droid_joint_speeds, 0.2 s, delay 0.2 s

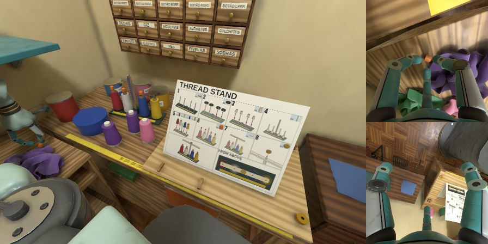R joints 154 56 -114 102 -110 149 76, 336 -337 1229, 0 0 -100, 0 100 0, 142, tips 0 -82 147, 71 41 147, -71 41 147. L joints 85 107 -93 54 -115 101 -153, 107 818 884, 0 1 -100, 37 -93 0, 27, tips 0 22 147, 19 -11 146, -19 -11 147. Torso joints 315. Base. Camera 92 50 1360, 63 43 -65, 57 -82 0

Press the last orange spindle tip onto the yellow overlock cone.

[0.00, 0.00, 0.00, 0.00, 0.00, 0.00, 0.00, 0.00, 0.000, 0.000, 0.000, 0.000, 0.000, 0.000, 0.000, 0.000, 0.000, 0.06, -0.01, -0.13, -0.01, 0.07, -0.09, 0.03, 0.80, 0.000, 0.000, 0.000, 0.000, 0.000, 0.000, 0.000, 0.000, 0.000, 0.000, 0.000, 0.000, 0.00]
